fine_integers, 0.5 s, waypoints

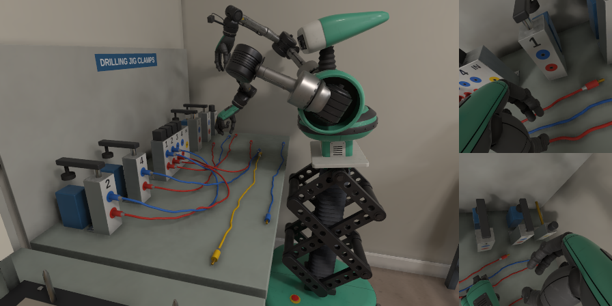R 482 -144 1247, -15 24 -96, 69 -67 -27, 25, tips 15 27 124, 24 67 125, 6 67 125, -10 40 66, -21 39 59. L 456 -94 960, -2 -11 -99, -94 -34 6, 25, tips 15 -27 124, 24 -66 125, 6 -67 125, -10 -40 66, -22 -39 60. Base. Camera 145 1087 1310, 23 -91 -35, -97 -24 0
48165,-14417,124677,-26439,-10944,745,2497,1503,2683,12448,2394,6694,12540,638,6666,12524,-973,4032,6601,-2116,3881,5950,45565,-9357,95954,24833,-17431,733,2459,1528,-2701,12422,2371,-6621,12504,639,-6699,12494,-994,-4037,6617,-2173,-3942,5969,0,0,0

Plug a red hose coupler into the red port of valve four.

48167,-14352,124661,-26435,-10944,751,2481,1500,2693,12448,2394,6680,12538,644,6695,12527,-975,4034,6567,-2066,3883,5877,54578,-14619,91965,23950,-19481,1508,2445,1525,-2712,12422,2377,-6700,12508,641,-6694,12497,-994,-4037,6623,-2158,-3943,5978,-3,-6,-3
